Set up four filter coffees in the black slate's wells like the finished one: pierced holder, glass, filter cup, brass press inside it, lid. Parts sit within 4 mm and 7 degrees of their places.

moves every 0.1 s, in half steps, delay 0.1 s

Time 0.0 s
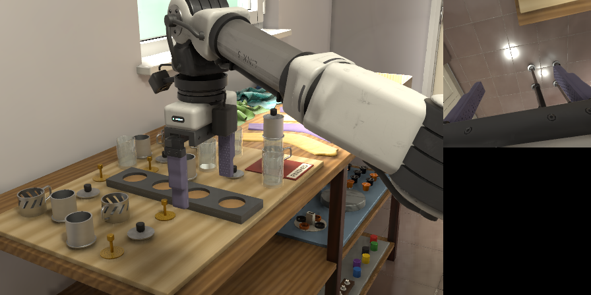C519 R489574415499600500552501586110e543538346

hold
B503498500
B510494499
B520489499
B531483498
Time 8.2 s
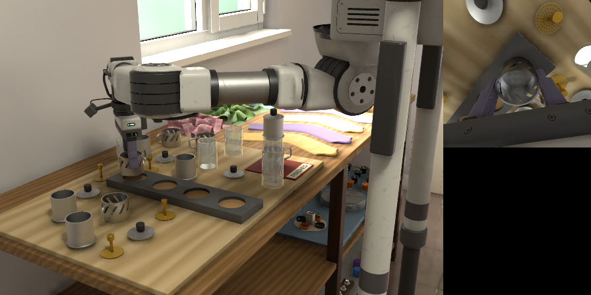C519 R440618555499600500469500595058e469551469

R500516500
R500508500
R500502500
hold
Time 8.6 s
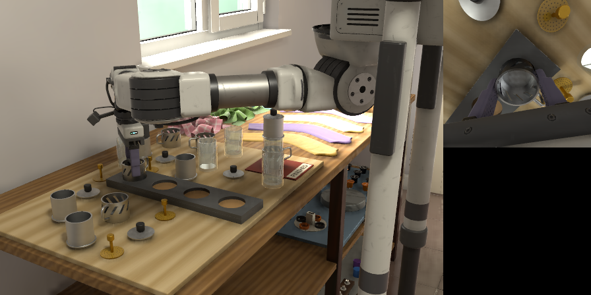C519 R441622555499600500469500595058e469553469

hold
hold
hold
hold
R500482500
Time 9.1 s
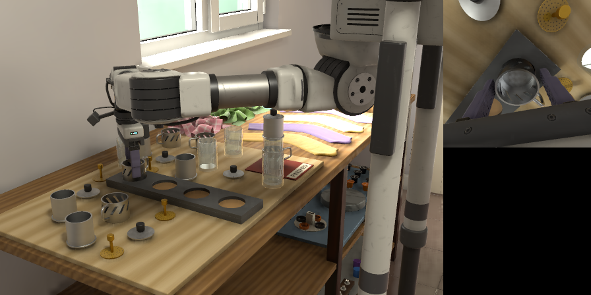C519 R441622555499600500469500595070e469553469

R501462503500500500507
R503440512
R507432528
R514442564
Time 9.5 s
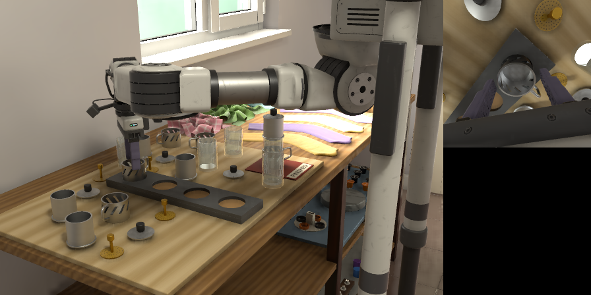C519 R441615556499600500469499595070e469550469

R521462601
R528482628
R530494638
R531504641
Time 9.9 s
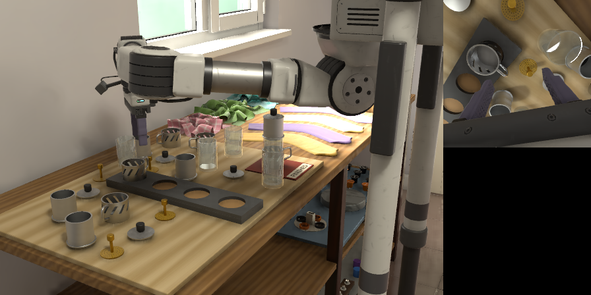C519 R444606574500600500469500595077e467546486

R531510641
R531514641
R532514639
R529514631
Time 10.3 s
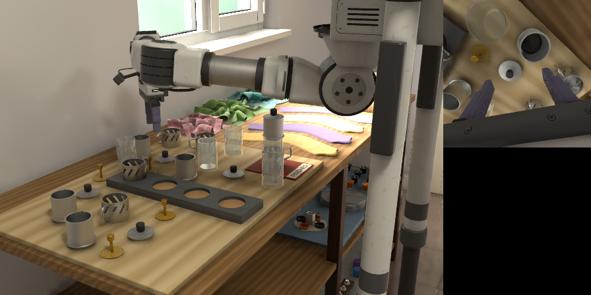C519 R451608604500600500469500595077e469547515

R526512618
R517510590
R512508559
R502504528
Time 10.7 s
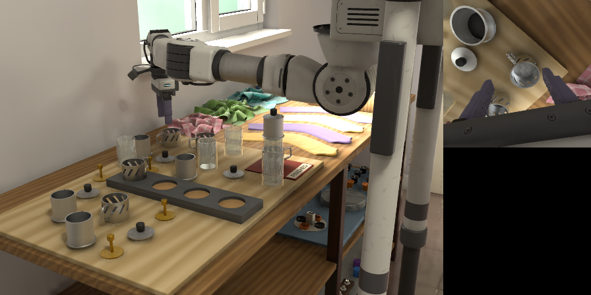C519 R456610628500600500469500595077e480550540

hold
hold
hold
R506512496
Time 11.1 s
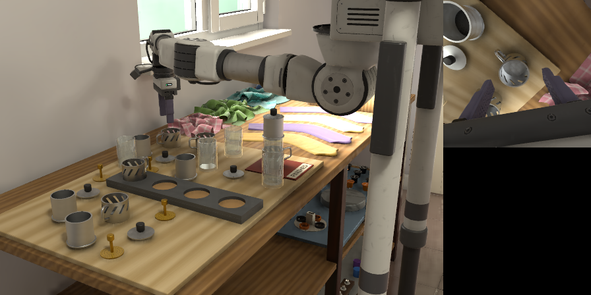C519 R456611631500600500469500595077e483551544

R512528493
R512552493
R508564497
R504560500
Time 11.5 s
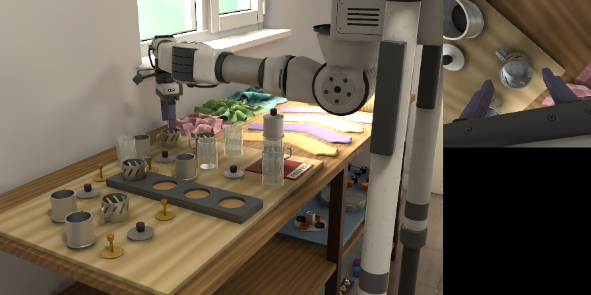C519 R458616630499600500468500595077e481553542

R501542498500500500477
R501522498
R500510500
hold
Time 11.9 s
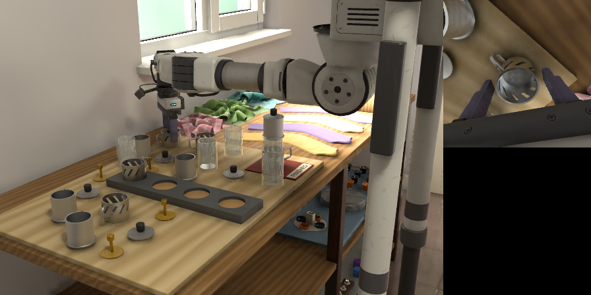C519 R459625630500600500469500595077e481558542

hold
hold
hold
hold
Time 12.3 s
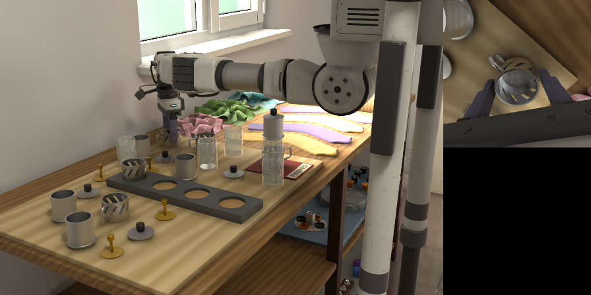C519 R459626630499600500469500595062e481558542

hold
R501484498
R502466492500498500493
R501446470500480500504
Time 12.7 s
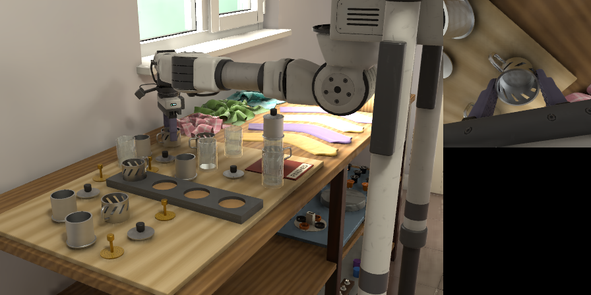C519 R459624630499600500469500595059e481557542

R503438442500456500500
R505444420498430499500
R508458409498412499500
R508470409498404499500
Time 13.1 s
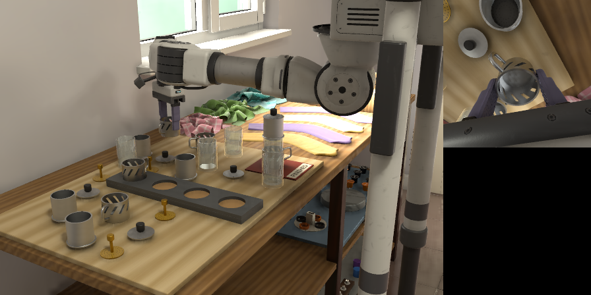C519 R460613618499600500437499578059e474550530

R506476412499402497500
R507480419499400497500
R506482421498400499500e484484426
R507486424498400499500
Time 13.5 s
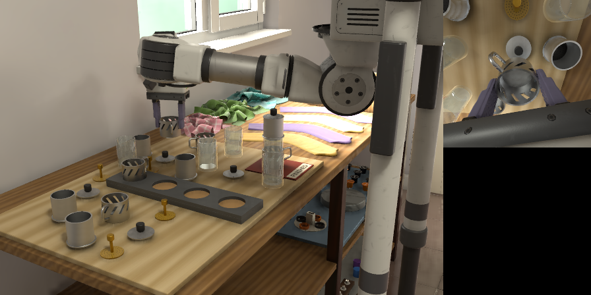C519 R461608600499600500402499519059e469545511

R505488425498402499500
R506488426498402499500
R506488426498402499500
R506490426498402499500
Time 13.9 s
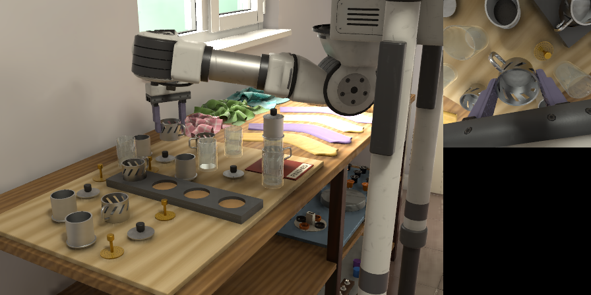C519 R463605585500600499413499451059e467541496

R505492425498400499500
R506494423498400499500
R506494421500402500500
R506496417500402500500e519478418
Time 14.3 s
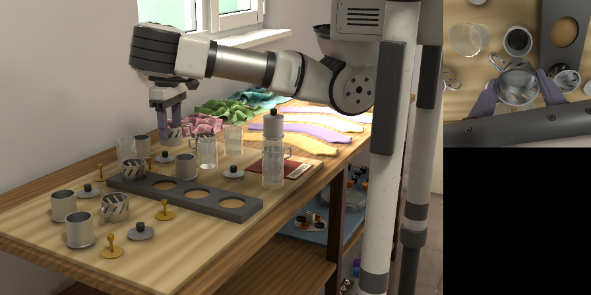C519 R464603569500600500466500406059e469535481

R506502412498402499500e523480418
R507512410498406499500e528482418
R507524415498416499500e529488425
R507530439498440499500
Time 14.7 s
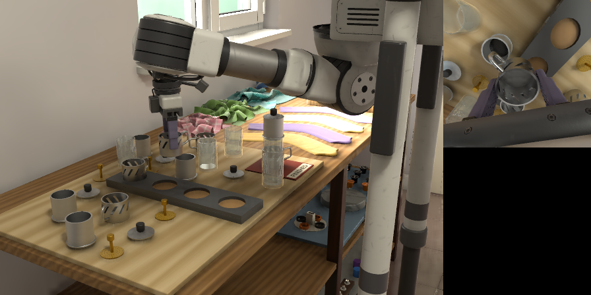C519 R466605551500600500532500405059e474531464

R502532468500466500500
R501522489500486500500
hold
hold
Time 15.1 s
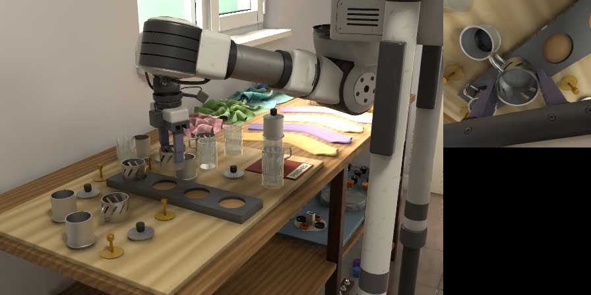C519 R466610545501600500553500415059e477531456

hold
R489506495
R480516491
R475530488
R474540490499502502500
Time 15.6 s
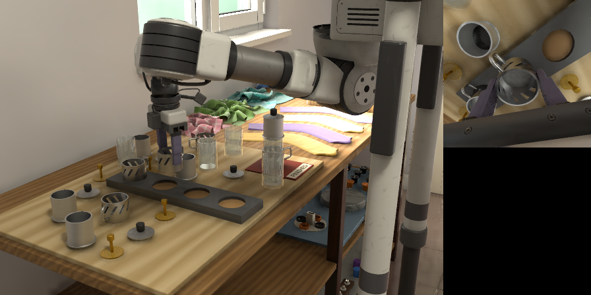C519 R465612544501600500553500415059e477532456

R483540494
R495532497
R500524500
R500518500502500501511
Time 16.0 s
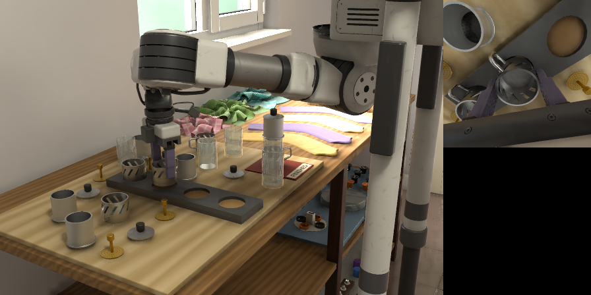C519 R461619542500600500552500414059e476536456

R500512500
R500506500
hold
hold
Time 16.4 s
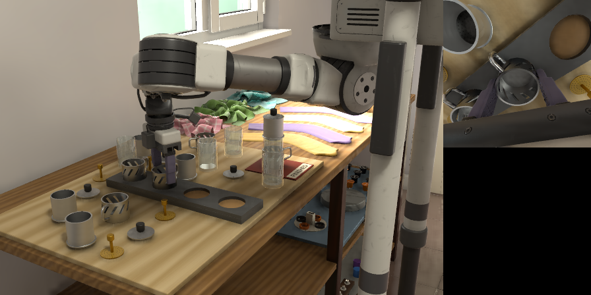C519 R461622542500600501552501414066e475537456

hold
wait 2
R500486500
R500468500500500500507
R502450505
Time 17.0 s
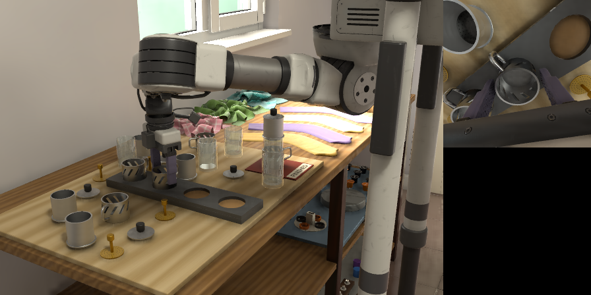C519 R461621542500600500552501414070e476537456

R505440518
R514446549
R524460580
R533472604498500499500
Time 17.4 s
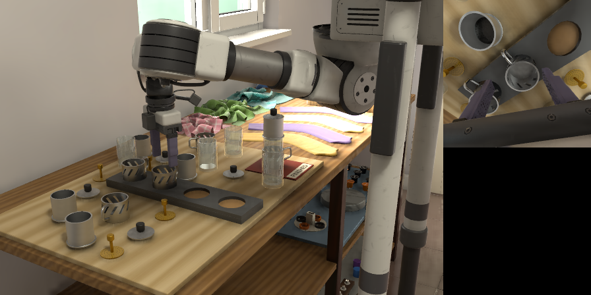C519 R462610547500600501552501415077e476531458

R537480617
R538486624e477506618
R538490624
R537492624
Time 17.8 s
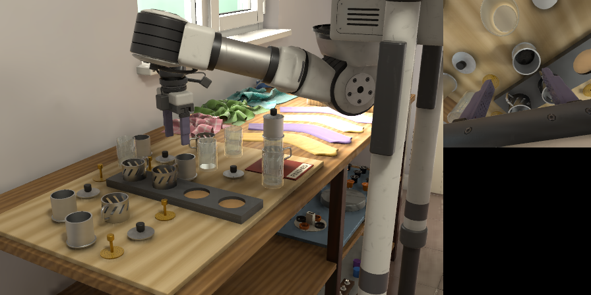C519 R469606570500600500552500415077e470530481

R537496622
R539500623
R539504623
R535512612
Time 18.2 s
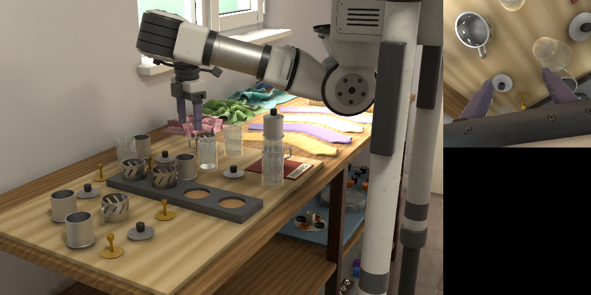C519 R477605596500600500552499415077e470532506

R528520595
R518526564
R510526536
R503518512
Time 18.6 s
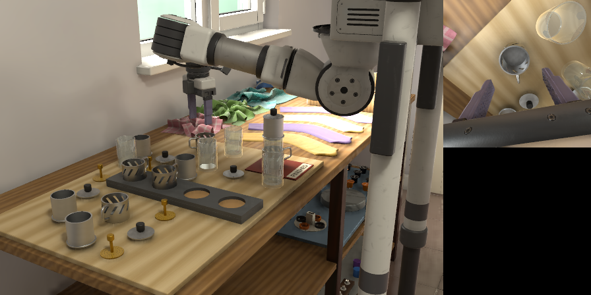C519 R483608615501600499552499415077e475537526

hold
hold
hold
hold
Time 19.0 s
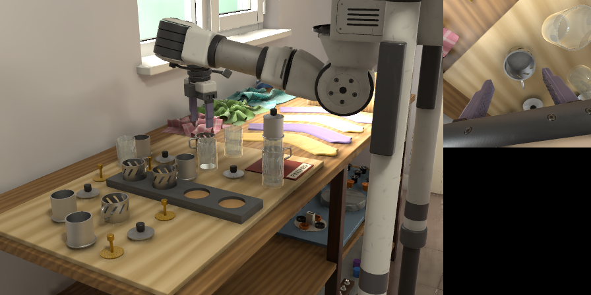C519 R483611617500600500552500415077e475538527

R507512499500508500500
R512526497500516500500
R512550497500520500500
R507562499502518501500
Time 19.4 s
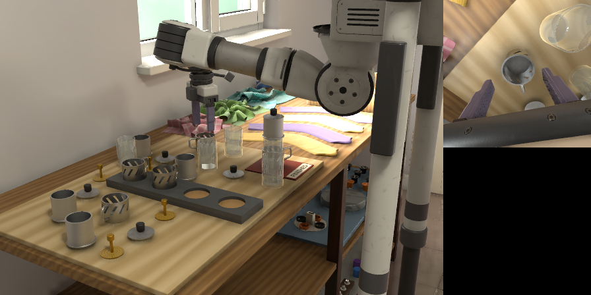C519 R485614617500600500546500411077e475539528

R504560500500512500500
R501542498500504500477
R500524500
hold
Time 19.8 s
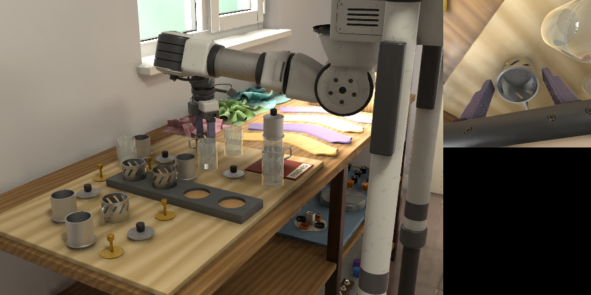C519 R486625617500600500539500408076e474545529

R500502500
hold
hold
R500500500500500500493
R500500500500500500504
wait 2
R501482498
R500462496500504500500
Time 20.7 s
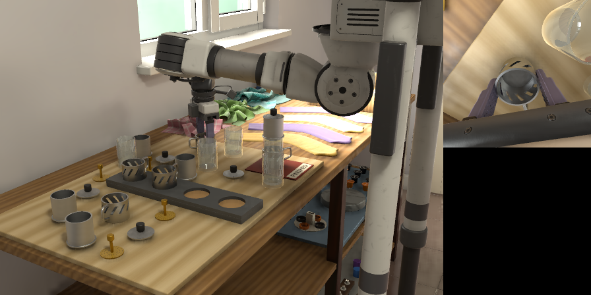C519 R486626617500600500540500408059e474546529

R497430483500518500500
R497410465500536500500
R492406432500562500500
R491418403500582500500e475462398
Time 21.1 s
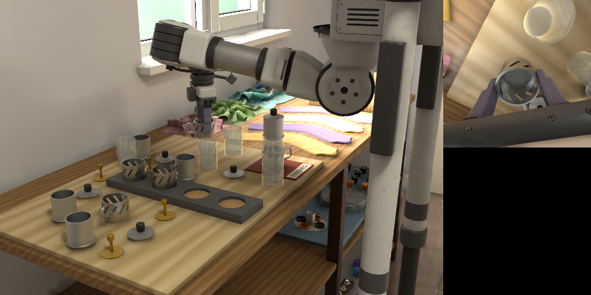C519 R485611612500600501523501403059e473539524

R487442383501594498500e474480382
R488462375499600497500e479492375
R488482375498604499500
R489492378500604500500
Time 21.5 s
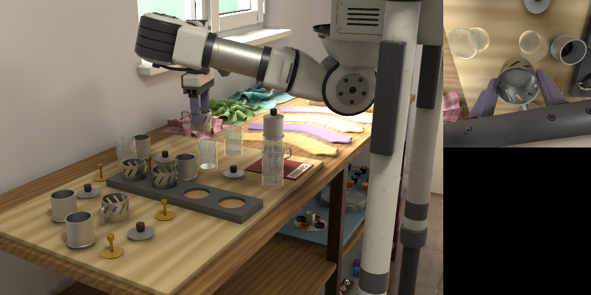C519 R483599588500600501457501410059e469533501

R489500379501604498500
R489504379499604497500
R489508379498604499500
R488512377500604500500
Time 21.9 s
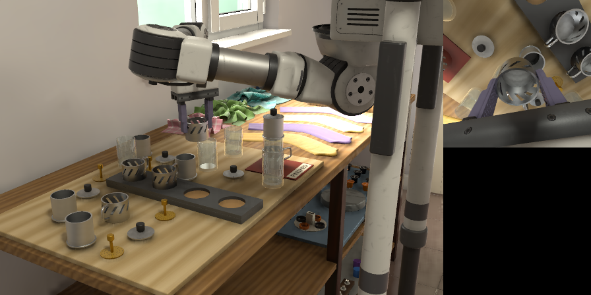C519 R481599563500600500407500463059e470536475

R486518371500602500500
R487524370501600498500
R489534379501588498500
R490542396500574500500
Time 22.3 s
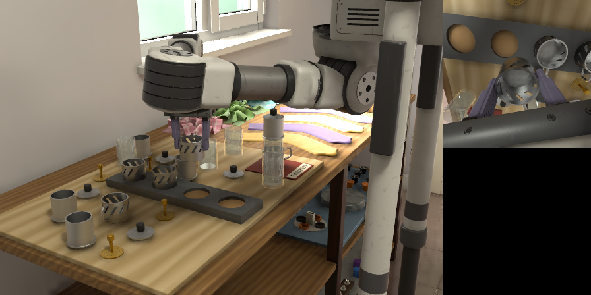C519 R478603536500600500406500533059e478542448

R493544430500550500500
R497538463498528499500
R499524488
hold
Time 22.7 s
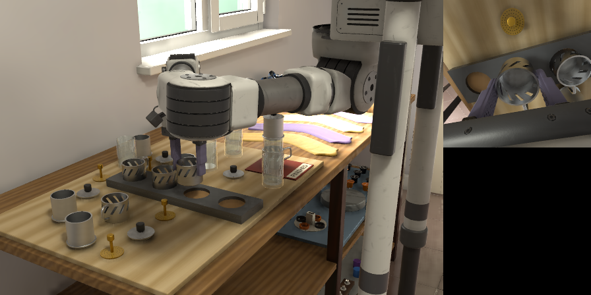C519 R477612523500600500421501561059e488549433

hold
hold
R506504510500504500500
R514512518500506500500
R518524522502510501500
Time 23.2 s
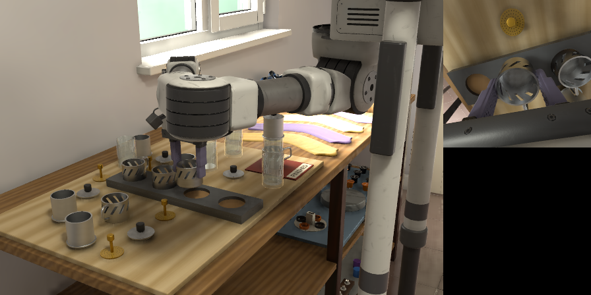C519 R478612524500600499421501561059e487550434

R517532521502510501500
R509530513
R504524506499502502500
R500520500
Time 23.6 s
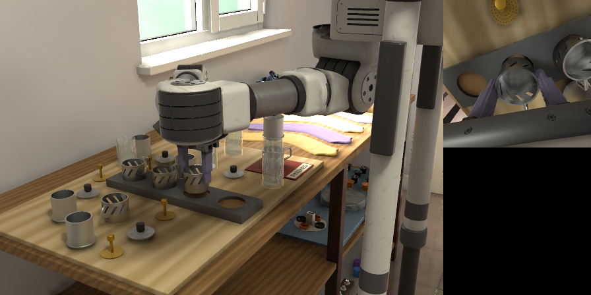C519 R481618528500600500425500566059e484552437

R500518500500502500512
R500512500
R500506500500500500500
hold
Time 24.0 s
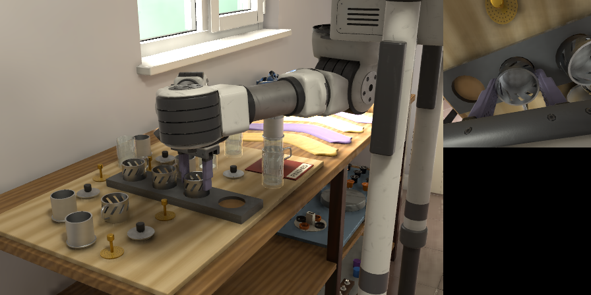C519 R481622528500600500425500567059e484554438

R500500500
hold
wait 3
R500482500
R498462499500500500507
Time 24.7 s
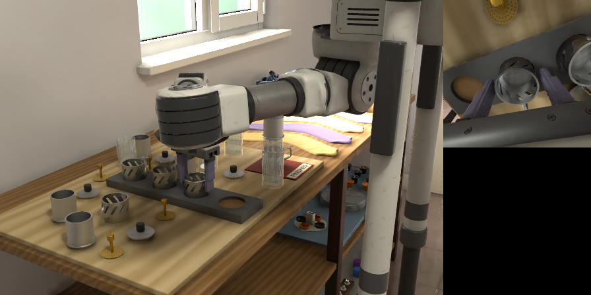C519 R481622528499600500425500566071e484554438

R486446496e505480494
R469442490
R432452479
R400468468
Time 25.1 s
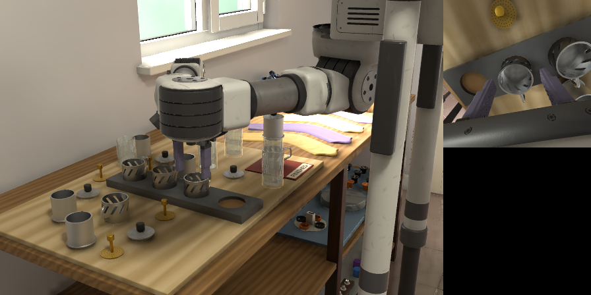C519 R478612527499600500425500566072e485550437

R376486459
R366496456
R364502455
R364506455
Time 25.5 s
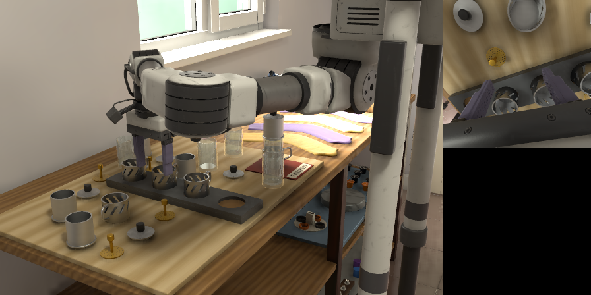C519 R454608519500600500425500566078e487548434

R369506458
R383506462501500503500
R412504471
R442504482
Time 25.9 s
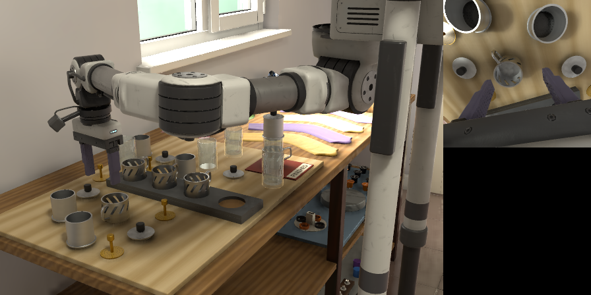C519 R428609510500600500425500566078e484549438

R470502493
hold
hold
hold
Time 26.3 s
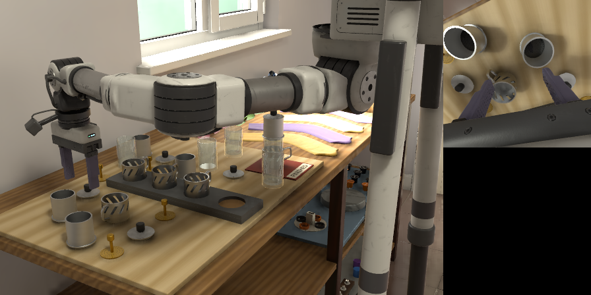C519 R421609507500600500425500566078e482550440

B497498500
B488490500
B477481500
B471474500
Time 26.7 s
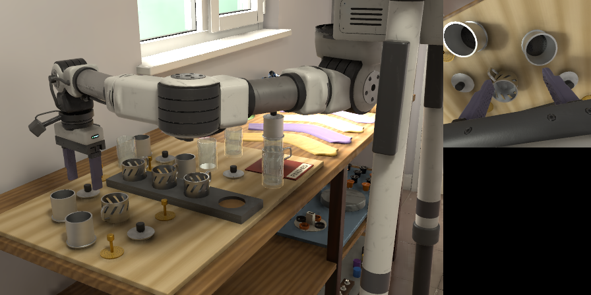C519 R424610507500600500425500566078e485550440

B472475500
B481483500
hold
hold
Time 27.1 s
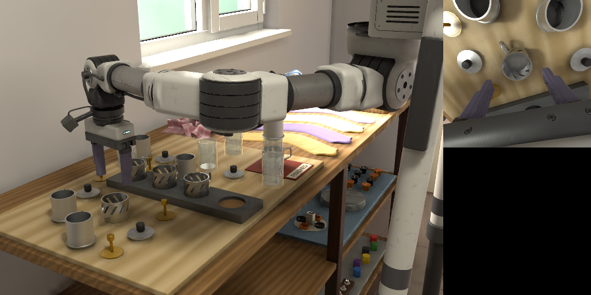C519 R438609510499600500425499566078e499550442

hold
hold
hold
hold
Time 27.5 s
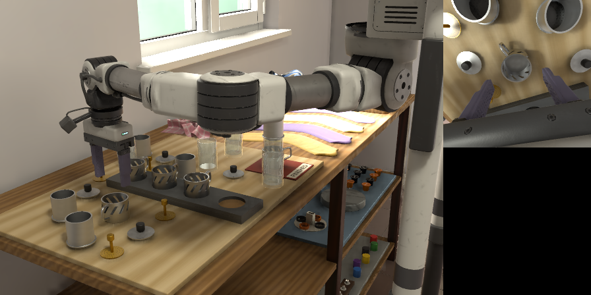C519 R437609509499600500425500566078e499550442

hold
R500516500
R501532498
R499556497
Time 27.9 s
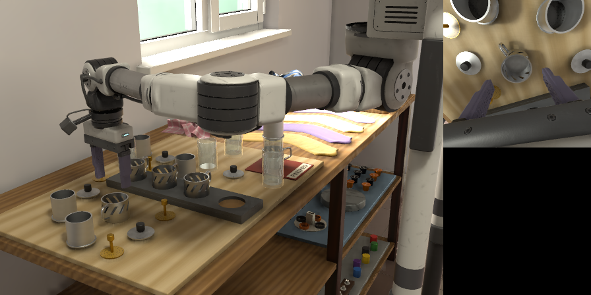C519 R437611509499600500425500566078e499550442

R498568499
R500564500
R500544500500500500477
R500524500
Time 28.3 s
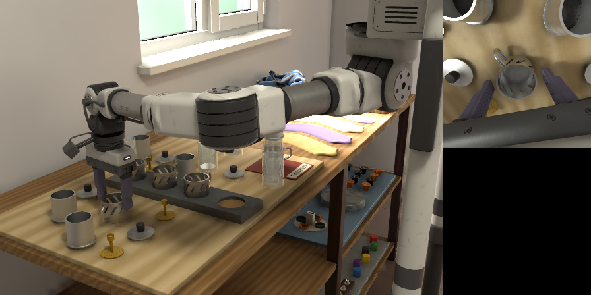C519 R437624509500600500425500566078e498556443

R500510500
hold
hold
hold
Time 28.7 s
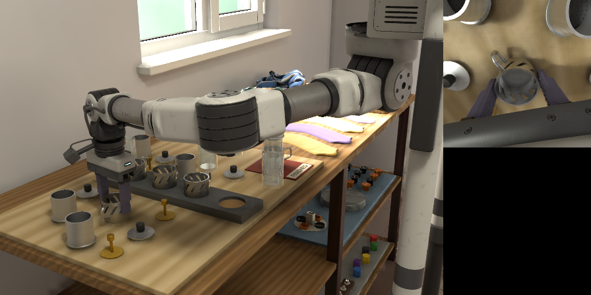C519 R437626509500600500425500566059e498558443

hold
hold
R500500500500500500493
R500500500500500500504
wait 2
R502482501
R508462502500496500500
R532442502500474500500
R562436505500446500500
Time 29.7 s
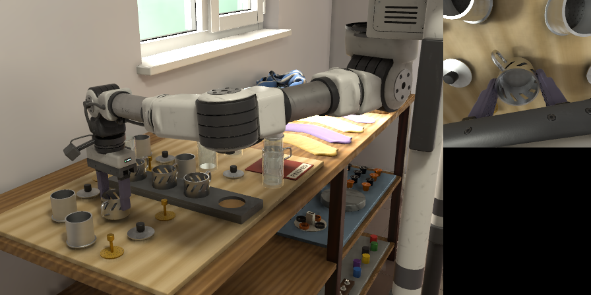C519 R437622509499600500425500566059e499556442

R581444507498420499500
R586458510499404497500e526476468
R584472509499398497500e524484472
R582478508499396497500e524484474
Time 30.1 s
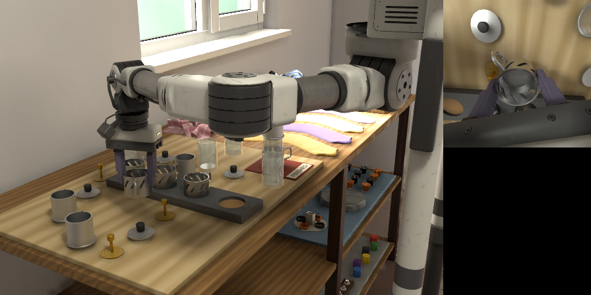C519 R452611511499600499402499520059e504549436

R578482508498396499500e518484480
R578486508498396499500
R575490509500396500500
R576490507501394498500
